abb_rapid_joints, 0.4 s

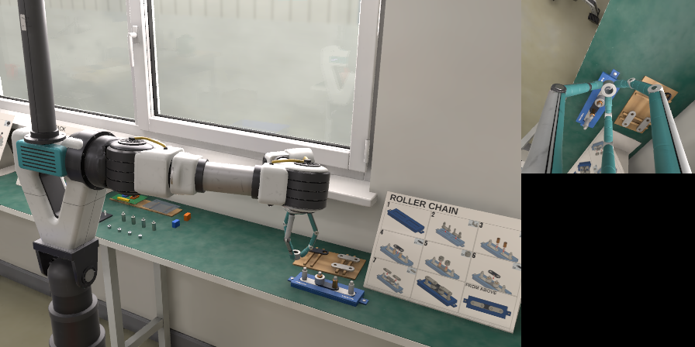R joints 84 78 -95 116 83 -79 44, 474 -433 105, 0 0 -100, 100 -8 0, 24, tips 0 -18 199, 17 10 199, -15 9 200. Torso joints 360. Base. Camera -847 -948 893, 84 41 -35, 44 -90 1
MoveAbsJ [84.2,77.9,-95.4,116.2,82.7,-79.3,43.6], vmax, fine, tool0;
g_MoveTo 24.0;
Set_thumb [0.0,-17.9,199.2];
Set_index [16.8,9.7,199.3];
Set_middle [-15.2,9.4,199.5];
Set_torso [360.2];
Set_base [0.0,0.0,0.0];

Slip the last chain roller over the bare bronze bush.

MoveAbsJ [81.7,81.2,-93.8,102.8,84.9,-77.0,26.9], vmax, fine, tool0;
g_MoveTo 9.0;
Set_thumb [0.0,-5.9,195.7];
Set_index [2.5,1.2,194.6];
Set_middle [-1.2,0.6,194.0];
